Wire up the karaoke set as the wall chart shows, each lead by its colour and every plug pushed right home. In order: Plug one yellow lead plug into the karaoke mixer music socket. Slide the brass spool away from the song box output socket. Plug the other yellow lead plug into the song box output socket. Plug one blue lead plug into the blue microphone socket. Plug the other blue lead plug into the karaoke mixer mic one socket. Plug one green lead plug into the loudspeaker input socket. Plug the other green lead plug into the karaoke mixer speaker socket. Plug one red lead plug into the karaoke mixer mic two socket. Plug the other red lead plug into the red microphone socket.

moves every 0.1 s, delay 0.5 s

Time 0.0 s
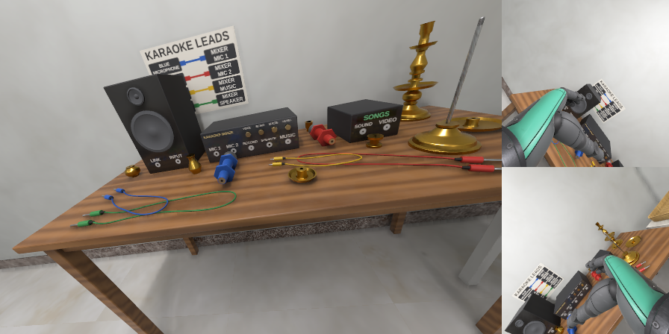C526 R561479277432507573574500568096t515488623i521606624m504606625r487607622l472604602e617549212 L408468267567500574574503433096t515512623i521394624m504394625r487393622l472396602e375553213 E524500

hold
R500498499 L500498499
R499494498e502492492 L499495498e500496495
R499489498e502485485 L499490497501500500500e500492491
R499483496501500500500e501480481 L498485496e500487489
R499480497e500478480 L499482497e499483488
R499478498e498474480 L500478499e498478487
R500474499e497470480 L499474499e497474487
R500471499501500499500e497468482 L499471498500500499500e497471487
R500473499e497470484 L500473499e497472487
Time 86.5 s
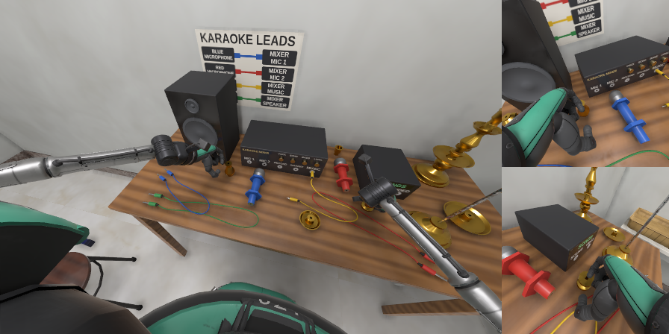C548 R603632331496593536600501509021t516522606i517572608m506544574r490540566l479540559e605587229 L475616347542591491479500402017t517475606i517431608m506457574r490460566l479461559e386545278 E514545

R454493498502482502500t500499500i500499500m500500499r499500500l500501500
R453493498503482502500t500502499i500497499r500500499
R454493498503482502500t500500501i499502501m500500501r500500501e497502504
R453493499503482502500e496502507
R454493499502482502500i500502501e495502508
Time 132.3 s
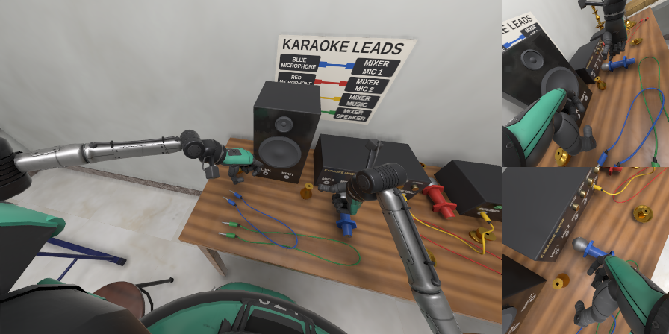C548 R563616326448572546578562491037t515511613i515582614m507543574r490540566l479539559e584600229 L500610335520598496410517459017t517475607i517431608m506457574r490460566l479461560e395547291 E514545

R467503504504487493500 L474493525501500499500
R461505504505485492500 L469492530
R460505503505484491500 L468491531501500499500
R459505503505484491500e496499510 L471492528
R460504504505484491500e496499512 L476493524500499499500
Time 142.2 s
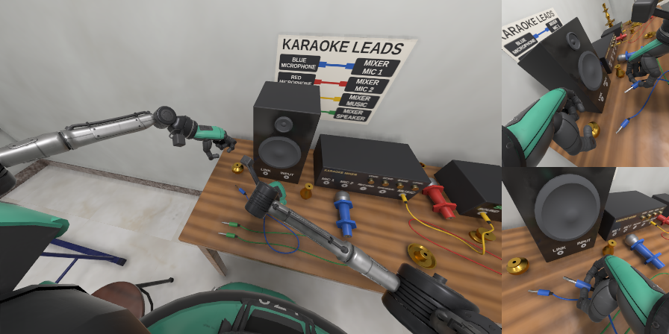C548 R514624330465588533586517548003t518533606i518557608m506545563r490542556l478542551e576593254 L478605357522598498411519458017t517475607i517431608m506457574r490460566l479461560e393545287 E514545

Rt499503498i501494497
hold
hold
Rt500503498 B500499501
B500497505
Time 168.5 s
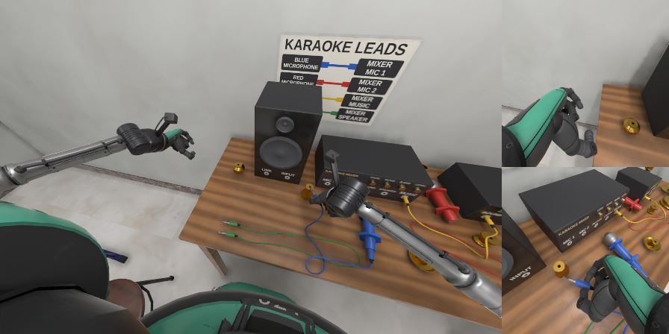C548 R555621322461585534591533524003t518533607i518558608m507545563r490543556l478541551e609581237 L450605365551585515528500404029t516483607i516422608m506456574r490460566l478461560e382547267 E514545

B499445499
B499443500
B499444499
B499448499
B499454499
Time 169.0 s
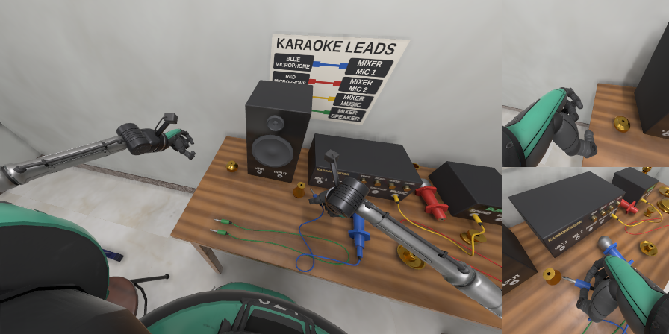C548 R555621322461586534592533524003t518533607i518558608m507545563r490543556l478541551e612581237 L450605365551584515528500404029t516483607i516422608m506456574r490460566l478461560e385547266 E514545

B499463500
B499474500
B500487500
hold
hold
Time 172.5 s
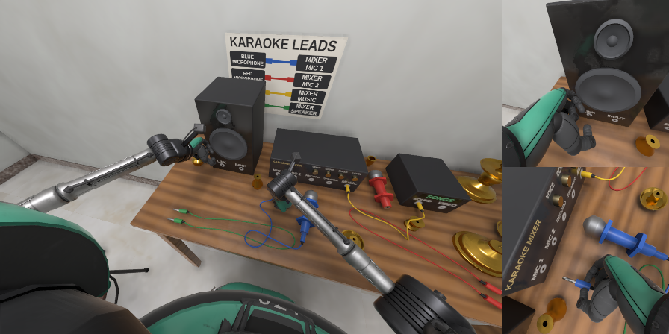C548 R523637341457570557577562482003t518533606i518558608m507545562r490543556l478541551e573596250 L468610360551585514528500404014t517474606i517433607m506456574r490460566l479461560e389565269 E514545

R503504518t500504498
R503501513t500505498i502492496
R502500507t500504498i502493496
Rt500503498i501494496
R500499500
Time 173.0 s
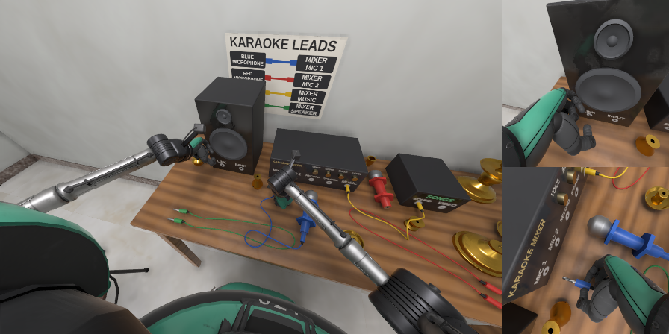C548 R524639345457572555576562479003t518533606i518558608m507545563r490543556l478541551e571595254 L468610360551585515528500404014t517474606i517433607m506456574r490460566l479461560e389565269 E514545

hold
Ri501494497
hold
hold
R500500501
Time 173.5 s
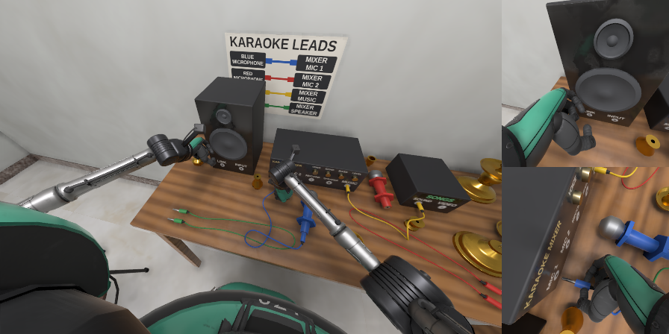C548 R525641351457573554575562477003t518533607i519558608m507545563r490543556l478541551e568593258 L468610360551585515528500404014t517474606i517433607m506456574r490460566l479461560e389565269 E514545

R501500503501501500500
R501500505
R501500506
R502500506
R502500506
R502499506
hold
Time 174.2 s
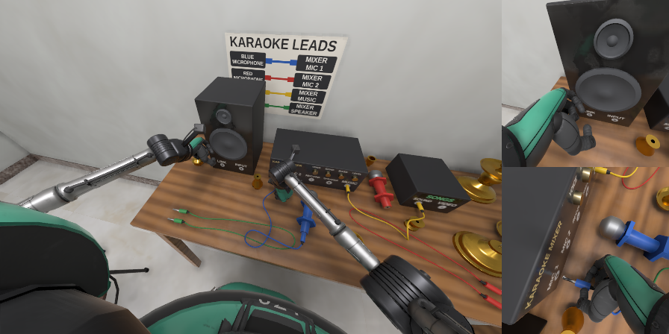C548 R525641351457572554575562477003t518533606i518558608m507545563r490543556l478541551e568593258 L468610360551585515528500404014t517474606i517433607m506456574r490460566l479461560e389565269 E514545

hold
R500500500
hold
hold
L507495496500501502500
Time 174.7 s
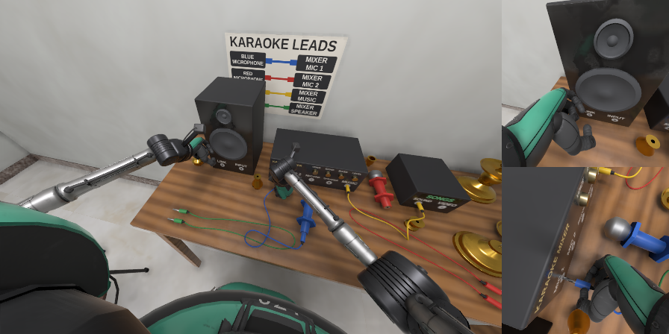C548 R526641355457572554575562477003t518533606i518558608m507545563r490543556l478541551e567592260 L468610360551585515528500404014t517474606i517433607m506456574r490460566l479461560e389565269 E514545

L515489491500502503500
L526482486499504505500
L534476481499506506500
L540471478499507507500
L542470476499507508500
L543469477498507508500
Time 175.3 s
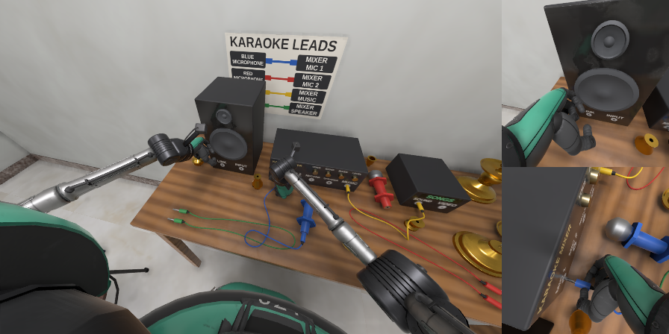C548 R526641355457572555575562477003t518533606i518558608m507545563r490543556l478541551e567592260 L471608358550586514527500404015t517474606i517433607m506456574r490460566l479461560e390566270 E514545

L544468478498508508500
L544467483498508508500e543506539
L545465489499508508500e549499542
L544464501499508508500e553492542
L543464511499507508500e555485538
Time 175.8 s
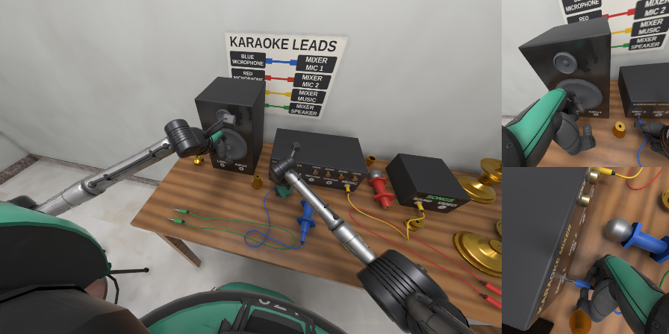C548 R526641355457572555575562477003t518533606i518558608m507545563r490543556l478541551e567592260 L488596348541591508517501401015t517474606i517433607m506456574r490460566l479461560e398571277 E514545

L540468522499507507500e552479533
L538473531500506506500e547476527
L534491537500505505500e538481518
L531509540501503503500
L525527539501502501500
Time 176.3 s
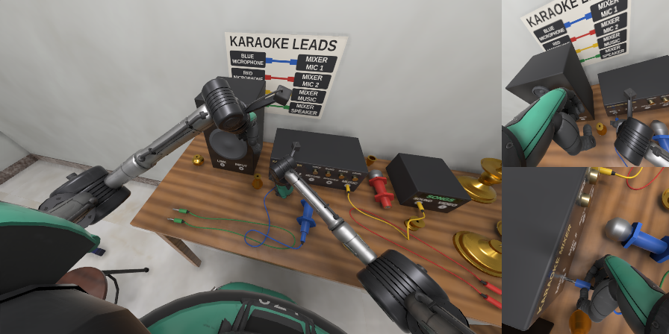C548 R526640355457572555575562477003t518533606i518558608m507545563r490543556l478541551e567592260 L510578343528596502503501400015t517474606i517433607m506456574r490460566l479461560e421573297 E514545

L519538537
L515544535
L514546534
L514546533
L514547532
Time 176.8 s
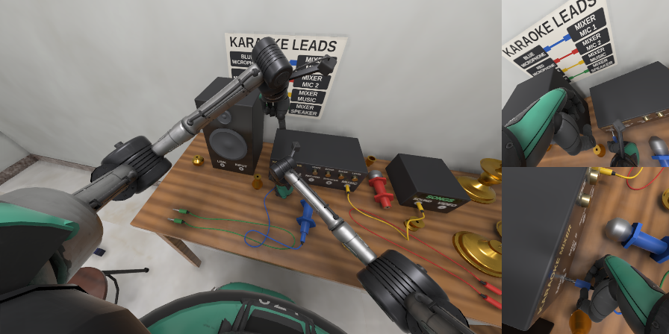C548 R526641355457572555575562477003t518533606i518558608m507545563r490543556l478541551e567592260 L527574360518598499494500400015t517474606i517433607m506456574r490460566l479461560e443564309 E514545

L513546530
L512545528501499499500
L508539519
L503533510
L499526504
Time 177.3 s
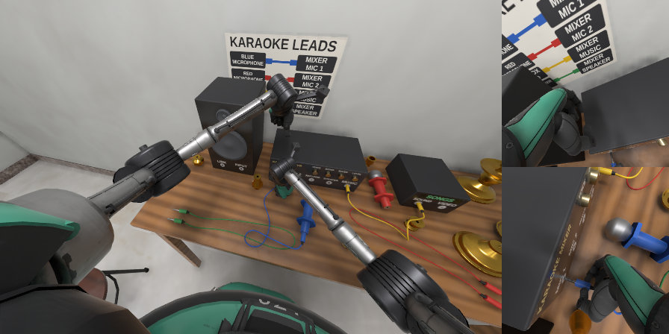C548 R526641355457572555575562477003t518533606i518558608m507545563r490543556l478541551e567592260 L537597379518598498494500400015t517474606i517433608m506456574r490460566l479461560e456566308 E514545

L497521501
L499515500
L500513500
L500510500
L499510500e499500501
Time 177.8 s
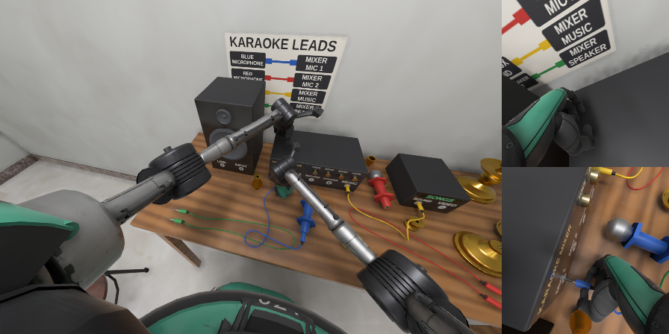C548 R526641355457572555575562477003t518533606i518558608m507545563r490543556l478541551e567592260 L541615388518598499494500400015t517474606i517433608m506456574r490460566l479461560e466566306 E514545

hold
Lt501501502i500500501
hold
hold
Lt501501503
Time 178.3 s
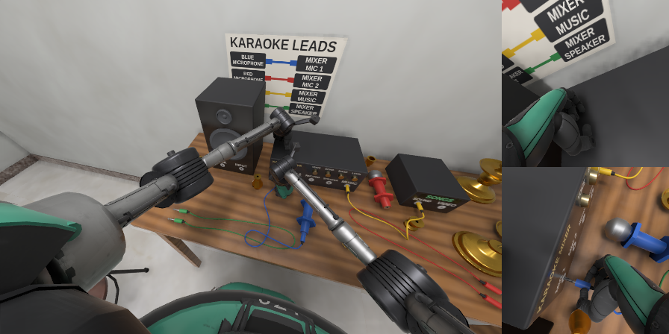C548 R526641355457572555575562477003t518533606i518558608m507545563r490543556l478541551e567592261 L541619388519598500494501400014t517473605i517432607m506456574r490460566l479461560e467568306 E514545

R501501503 Lt501502503
R501501506
R502501509 Li499499501
R503500510 L499510500t500502504
R503500510 Li499499502
R502500509t500504498 Lt501503504
R501500506t501505498i502492496
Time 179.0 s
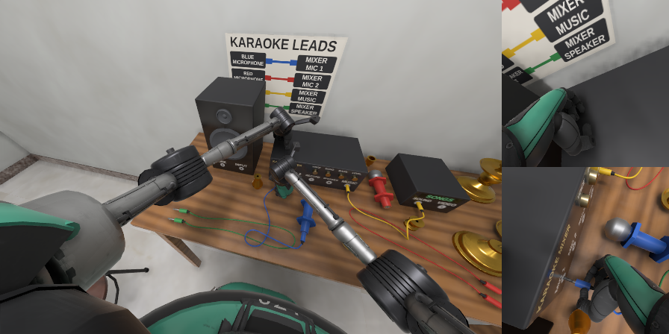C548 R526640355457572555575562477003t518533606i518558608m507545563r490543556l478541551e567592261 L541619388519598500494501400014t517473605i517433607m506456574r490460566l479461560e467567307 E514545

Rt501505498i502491496
Rt502506497i502490495 Lt501504503
R501500504t502510496i502488493 Li500498501
R501500506t503516491i503482488m500500501r500499501 L499515500
R502500508t503520488i503479484 L499519500
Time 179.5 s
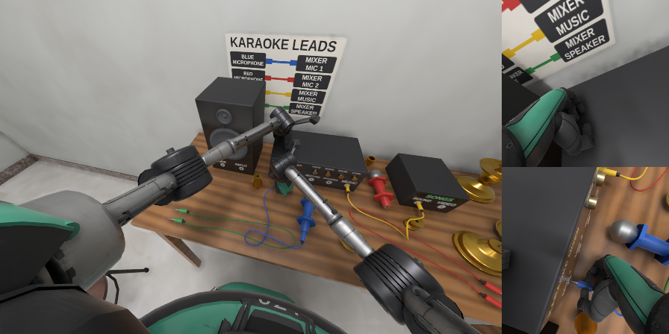C548 R527641359457572555575562477003t517534606i518558608m507545563r490543556l478541551e566590263 L541619388519598500494501400013t517472606i517433608m506456574r490460566l479461560e467567307 E514545

R501500510501500500500t504521488i503478484m500500499 L499519500t501504503
R502500511m500500499r500501499 Lt501505504i499498501
R502501512
R502501512
R503500513
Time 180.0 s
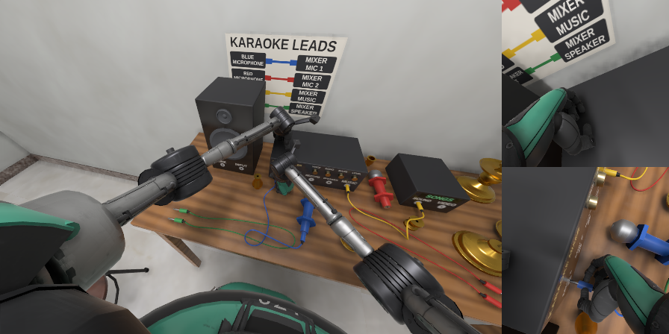C548 R527641359458572555575562477003t516534606i521558608m507545563r490543556l478541551e566590264 L541619388519598500494501400013t517473606i517433608m506456574r490460566l479461560e467567307 E514545

R503500513e500492508 Lt501506505
R502500512e500493507
R502500510 Lt501507506
hold
Lt501507506
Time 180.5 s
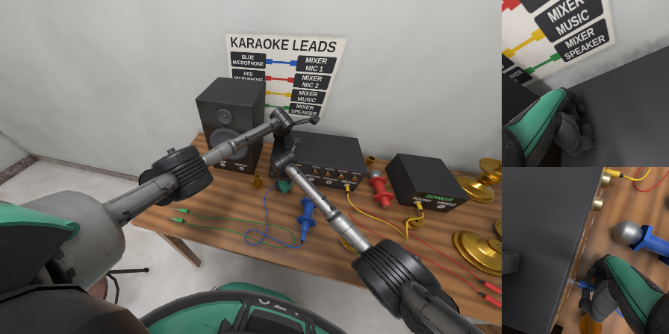C548 R528641362458572555575562477002t515534606i518558608m507545563r490543556l478541551e565589266 L541619389520598500494501400013t517473605i517432607m506456574r490460566l479461560e468567307 E514545

Li499498502
R502500507
R503501509
R503501511
R503501511
R503501510 Lt501508505
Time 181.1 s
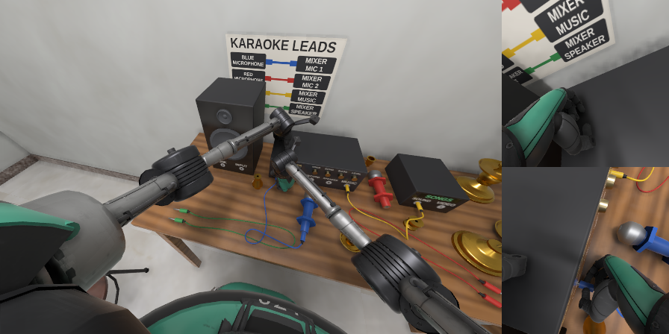C548 R528641364458572555575562477002t515535606i518558609m507545563r490543556l478541551e565587267 L541619389520598500494501400014t517473605i517433607m506456574r490460566l479461560e468567307 E514545

hold
hold
hold
R502501508t503511495i503488494 L498517501t501510505i499496502
R502501506t501500500i500499500 L499514501t501511505
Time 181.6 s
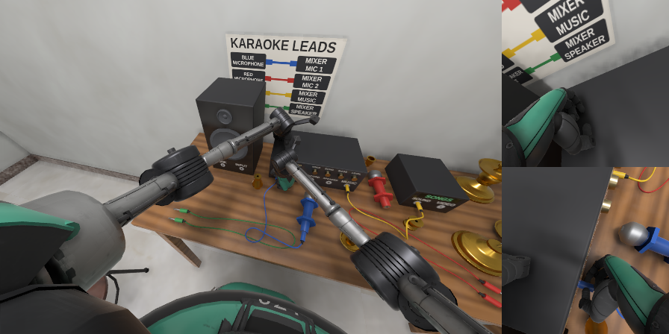C548 R529641365458572555575562477002t515535605i518558609m507545563r490543556l478541551e565587268 L541619389520598500494501400013t517473606i517432608m506456574r490460566l479461560e468567308 E514545

R501501505t500499500i499501500 L499509500
R501501504t500498500i497501499 L499504500t501511504i499496501
Rt500497501i499502499 L499498499
R500499499t500496501i499502499 L499491499t499502500i500502499
R499491495500498499500t501491501i498510499m500499504r500498503l500500502 L499483497500501499500t498493497i501507497m500500498r500500498l500500498
R499481490500497498500t502490500i499510500m500499506r500497504l500499503 L498477493500503498500t499486494i502511495m500500497r500500497
R502473483500493497500t502495500i499507500m500500506r500498507l501498506 L495477479499507496500t500487495i502511496m500500497r500500497l501500497
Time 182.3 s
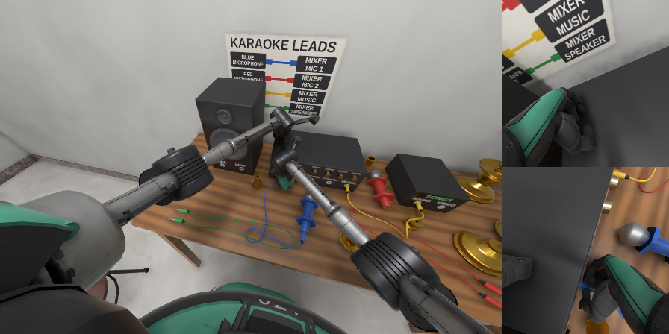C548 R529641365458572556575562477003t514534605i519559609m507545563r490543556l478541551e564587267 L541619388519598499494501400017t518475607i517431608m506456574r490460566l479461560e467566307 E514545

R506471477500490496500m500500506 L491479464498510494500t500503501i499496502m500500502r500500502l500500502
R513477473500486494500t501501500m500500505r500500504l500500503 L488481454496512492500t500506502m500500502r500500502l500500502
R518484472501483493500t501497500i500503500m500499504l500500502e536503482 L488483450496514491500t500506502m500500502r500500502e453515491
R522490471501482493500t499492501i499508500r500500502l500500502 L488484449495515491500m500500501r500500501
R524492472501482493500t498489506i498511506 L488485448495515492500i500499500
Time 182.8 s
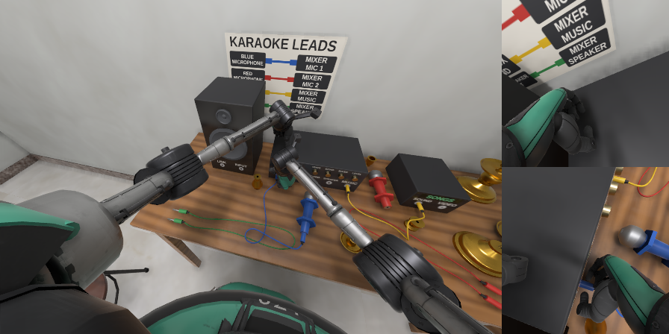C548 R528637363457572554577561479017t515525606i517568608m507544566r490541559l478541553e566587266 L540613386520598499493500400013t517474606i518435606m506456572r490460564l479461558e463567307 E514545

R524494472501482493500t498491506 L488485448495515491500
R524494472502482493500r500500501 L488485448495515491500
R523495472502482493500 L488485450495514491500
R523494473502482493500 L488485453496513492500
R523494474501483493500e534484475 L490488460496511494500
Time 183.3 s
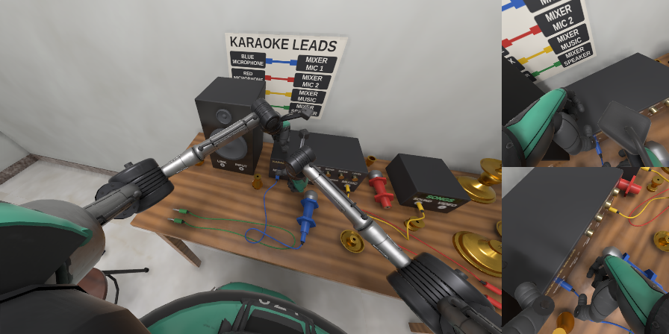C548 R536626348453577543586551502026t516518607i516576608m507543574r490540565l479539559e585589255 L535602361533594488470498405016t517475606i517431608m506456574r490460566l479461559e437576301 E514545

R522494475501484493500e532482476 L493491470497509495500
R518496479501486495500 L497495484
R514497484501489496500 L499499494
R508498491500494498500 L500500499499501500500
hold
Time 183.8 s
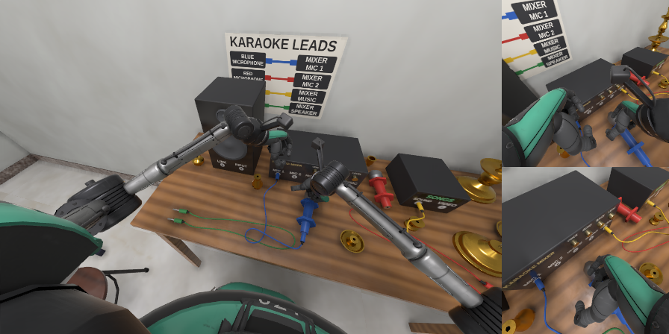C548 R547623335451581532587541529037t515511613i515582614m507543574r490540566l479539559e599587244 L530594338541588475450499414017t517475606i517431608m506456574r490460566l479461559e424578295 E514545

hold
hold
B500502500
B498508500
B496516500
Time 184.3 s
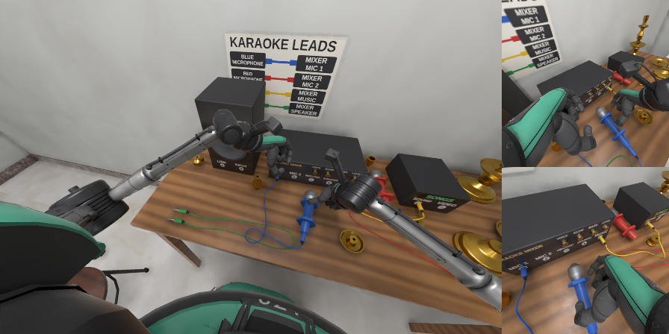C548 R556621325453585523582532548037t515511613i515582614m507543574r490540566l479539559e611580234 L528592330542585469443499418017t517475606i517431608m506456574r490460566l479461559e419578292 E514545

B494526500
L496499500500500499500 B493534500
B491541500
B490546500
B489551500
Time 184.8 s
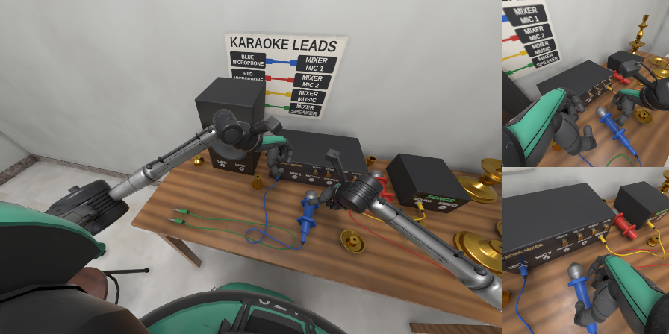C548 R555622325452585523581533548037t515511613i515582614m507543574r490540566l479539559e609580234 L528592329542585469443498418017t517475606i517431608m506456574r490460566l479461559e417578292 E514545

B489553500
B489554500
B489553500
B489551500
B490547500
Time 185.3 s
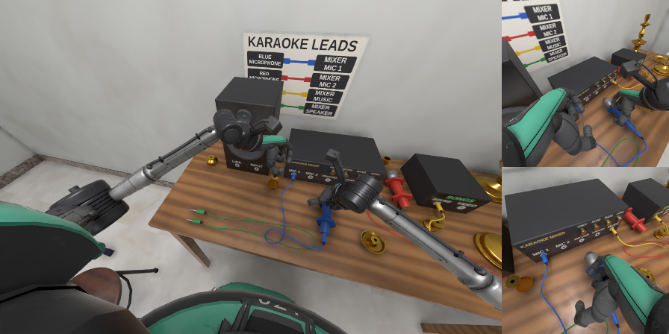C548 R556622325452585523582533548037t515511613i515582614m507543574r490540566l479539559e608580234 L528592330542585469443499418017t517475606i517431608m506456574r490460566l479461559e416578292 E514545

B491541500
B493534500
B494526500
B496517500
B498508500
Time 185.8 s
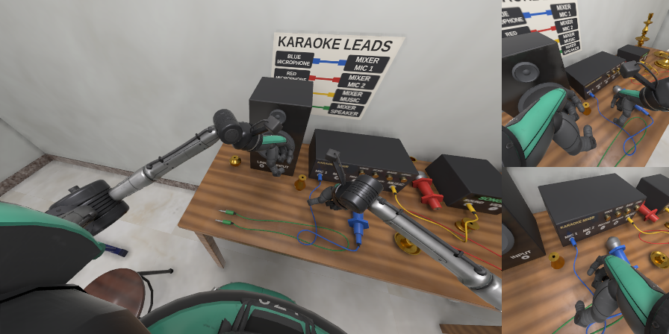C548 R556621325453585523582532548037t515511613i515582614m507543574r490540566l479539559e611580234 L528592330543585469443499418017t517475606i517431608m506456574r490460566l479461559e420578292 E514545

hold
hold
hold
hold
hold
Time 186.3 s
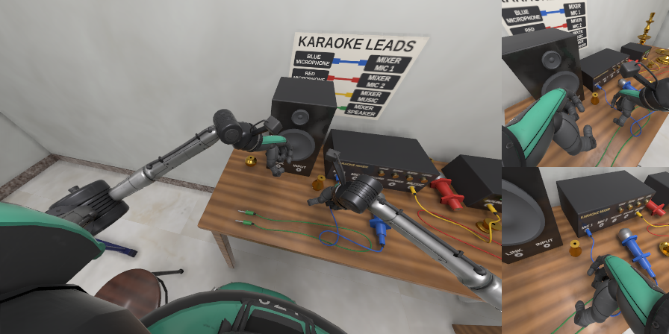C548 R556621325453585523582532548037t515511613i515582614m507543574r490540566l479539559e612580234 L528592330543585469443499418017t517475606i517431608m506456574r490460566l479461559e420578292 E514545

R492500498501497499500
R484501496503493499500
R474503494505488498500
R467503492506485498500
R462503491507483497500
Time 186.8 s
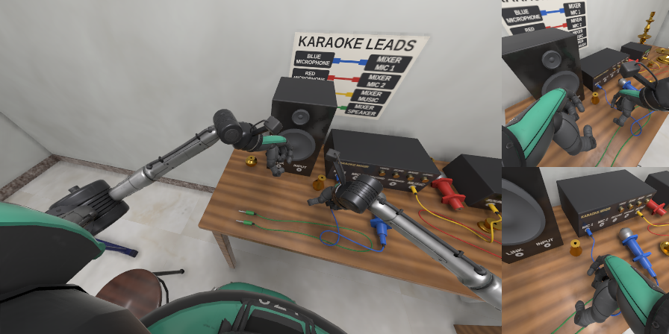C548 R556621325453585523582532548037t515511613i515582614m507543574r490540566l479539559e611580234 L528592330543585469443499418017t517475606i517431608m506456574r490460566l479461559e419578292 E514545

R460503490507483497500
R460504490507483497500e492506504
R460504490507482498500e492506505
R460504490507482498500e491506506
R460504490507482497500
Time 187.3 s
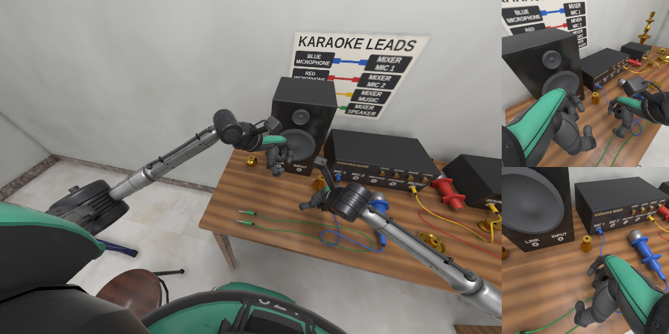C548 R546623323452585521574527561037t515511613i515582614m507543574r490540566l479539559e609582234 L528592330543585469443499418017t517475606i517431608m506456574r490460566l479461559e419578292 E514545

R461504491507482497500
R462507491507483498500
R467511492507484498500
R475515494506486498500
R486517496504491499500
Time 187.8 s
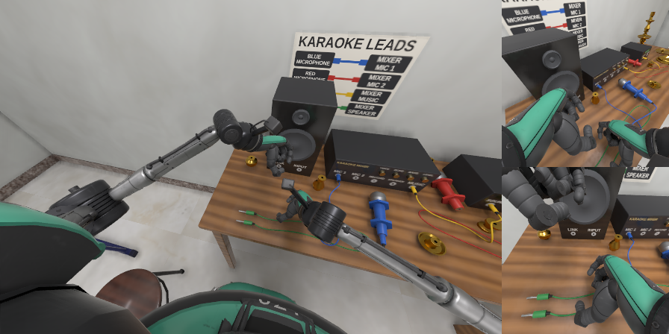C548 R526625317450585516552515584037t515511613i515582614m507543574r490540566l479539559e605585236 L528592330543585469443499418017t517475606i517431608m506456574r490460566l479461559e419579292 E514545

R495516498502495500500
R500510499e502499500
R501504500
hold
hold
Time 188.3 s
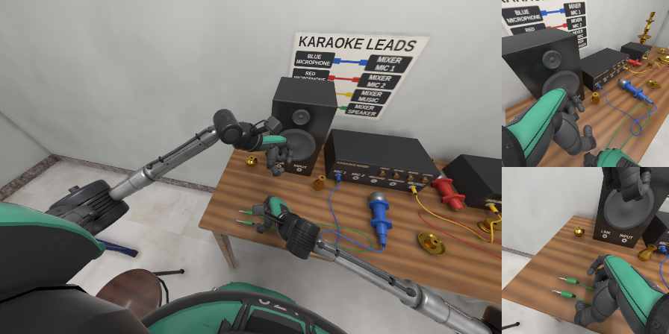C548 R507630313451586512525501597037t515511613i515582614m507543574r490540566l479539559e599590239 L528592330543585469443499418017t517475606i517431608m506456574r490460566l479461559e420578292 E514545

hold
R492503497t500496506i500506508
R484508493500500501500t502493511i501505510
R480514491t503495509i501503507
R482517492t500499504i500502503
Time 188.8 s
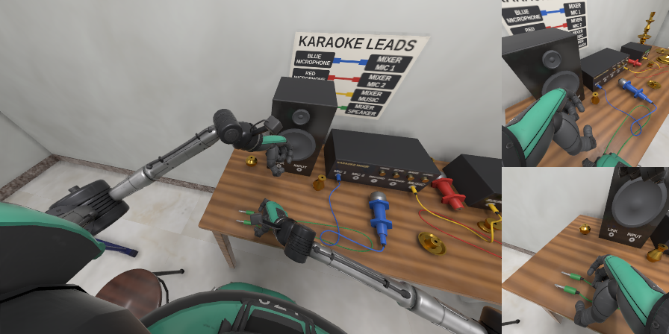C548 R507634312450586511522500598037t515511613i515582614m507543574r490540566l479539559e599589238 L528592330543585469443499418017t517475606i517431608m506456574r490460566l479461559e419578292 E514545

R489518495t499500501
R495515498
R500509500t499498500
R500503500
hold
R500500499
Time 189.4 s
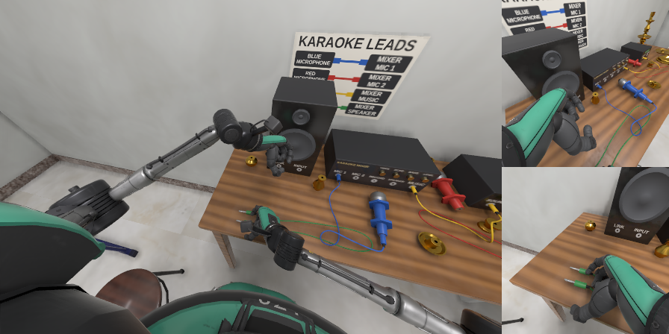C548 R500639310450586511522500598046t517505623i515588624m507543574r490540566l479539559e594593238 L528592330543585469443499418017t517475606i517431608m506456574r490460566l479461559e420578292 E514545

hold
R500502500
R500504500
R500506500
R500506500
R500500500
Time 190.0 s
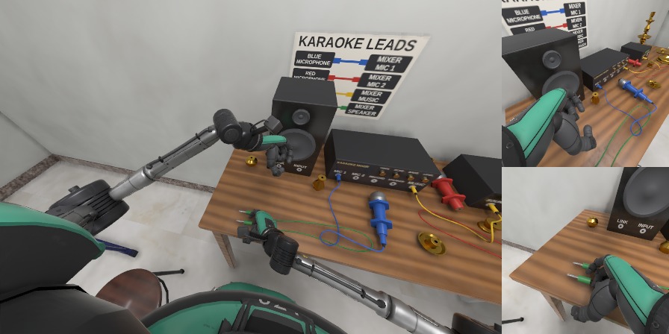C548 R499643309449586511522500598048t515504623i515590624m507543574r490540566l479539559e592595237 L528592330543585469443499418017t517475606i517431608m506456574r490460566l479461559e419578292 E514545

hold
hold
hold
hold
hold
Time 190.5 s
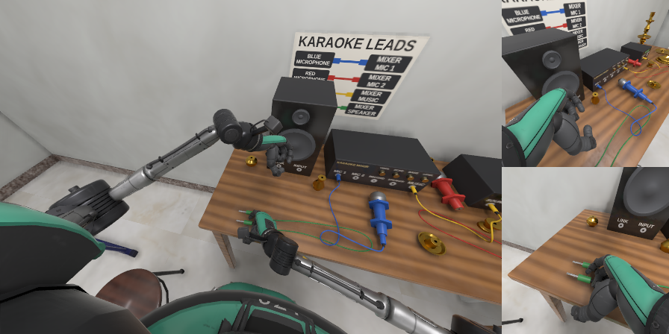C548 R499645309449585512522499598048t515504623i515589624m507543574r490540566l479539559e591595236 L528592330543585469443499418017t517475606i517431608m506456574r490460566l479461559e419578292 E514545

R502499509500499500500
R505498518
R506498524499499500500
R505499522t500501499i500497496
R503499513t500506493i500492487
Rt501512484i501489484
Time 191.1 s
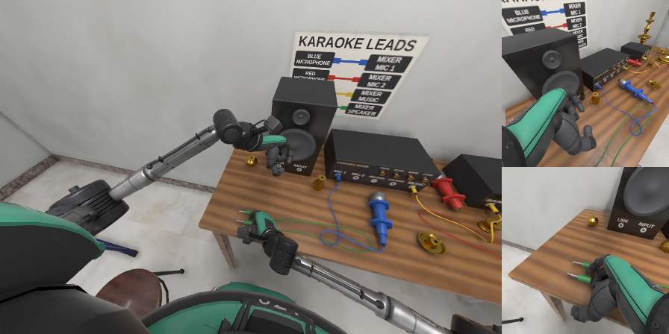C548 R499644310450586511522500598048t515504623i515589624m507543574r490540566l479539559e592595237 L528592330543585469443499418017t517475606i517431608m506456574r490460566l479461559e419578292 E514545

R500500497i501490488
R499501494t501510490i502490495
R498503493t500504499i500500499
R498504493t501510497i502491497m500500498r500500498l500500499
R499504495t500504499i500497500m500500501r499500500l500500501
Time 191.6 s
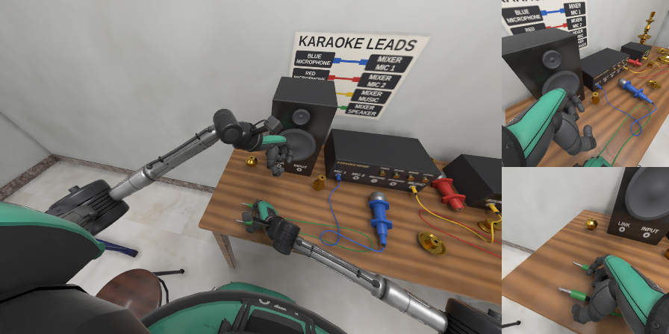C548 R501644318449586510521501598039t515508619i515582616m507543574r490540566l479539559e591593241 L528592330543585469443499418017t517475606i517431608m506456574r490460566l479461559e419578292 E514545

R499504496
R500505498t500499500r500500501
R500505498t501502499i501496499m500501499l501500499e500499501
R500503499t501509497i502490496m500500497r500500497l501500497
R500502500t500501500i500499500m499500500r500499500l500499500
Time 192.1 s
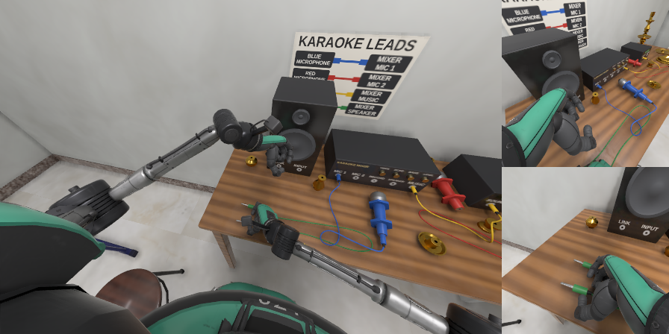C548 R500645315449586510521501598017t516524606i517569606m507543573r490540565l478539559e591594239 L528592330543585469443499418017t517475606i517431608m506456574r490460566l479461559e419578292 E514545

Rt500497502i499505502r500500501l500500501
Rt500495502m500500502
hold
hold
R500501500501500500500t500503500i500497500
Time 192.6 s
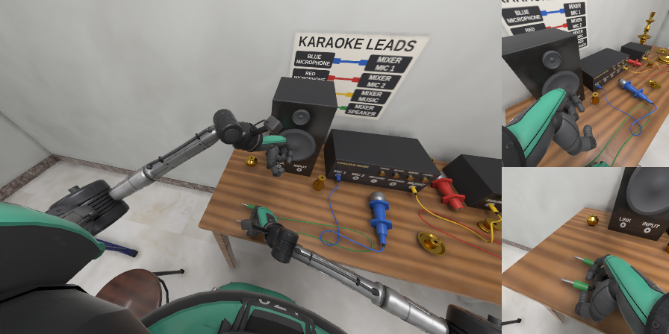C548 R500648315449586510521501598010t517529604i518563605m506543573r490540565l479539558e591594239 L528592330543585469443499418017t517475606i517431608m506456574r490460566l479461559e419579292 E514545

R500502500t500505500i500495500
R500502500501501500500i500495500
Ri501495500
Ri501495500
Rt501502500i501495500
Rt500503500i500495500
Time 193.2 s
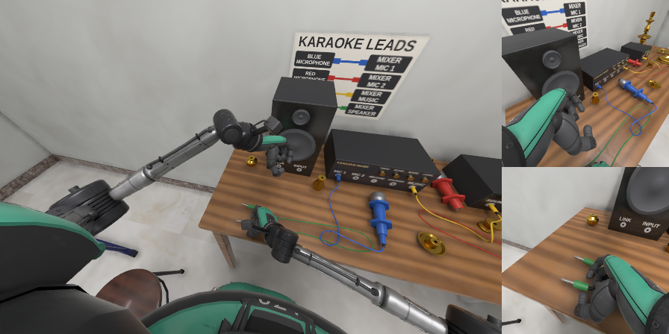C548 R500648315449586511521500598017t517524606i517569608m506543575r490540566l479539560e591594239 L528592330543585469443499418017t517475606i517431608m506456574r490460566l479461559e419578292 E514545

Rt500504500i500495500
Rt500504500i501495500
Rt500501499i500498499
Rt501504497i501495496m500500497r500500498l500500498
Rt501508495i501492494r500500497
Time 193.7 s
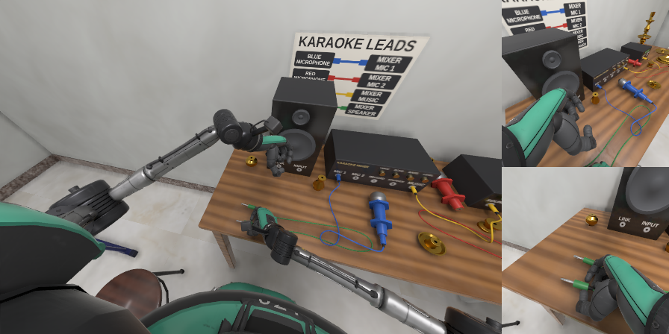C548 R500648315450586512522499598008t517530606i518561608m506543575r490540566l479539560e590595239 L528592330543585469443499418017t517475606i517431608m506456574r490460566l479461559e419578292 E514545

Rt501509496i502491495m500500497r500500497l501500497
Rt501509496i502490495m500500497r500500497
R500498500m500500497r500500497l501501498 L499501501
R500490500499502500500m500500497r500500497l500500498 L495505505t500497499i500503499r500500499
R500480500499504500500m500500497r500500497l500500498 L489511512t500499500i500501500r499500500
